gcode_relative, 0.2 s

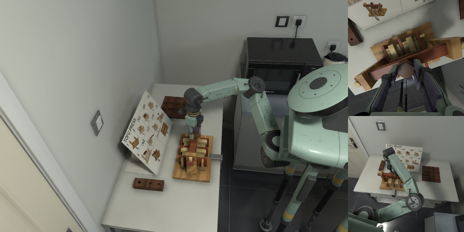R 636 -33 209, 0 0 -100, -22 -98 0, 37. Base. Camera 368 864 1227, 28 -67 -69, -94 -32 -7

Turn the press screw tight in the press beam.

G91 G1 X-0.3 Y-0.1 Z0.7 A0.4 B-0.3 C-23.9 S26.9
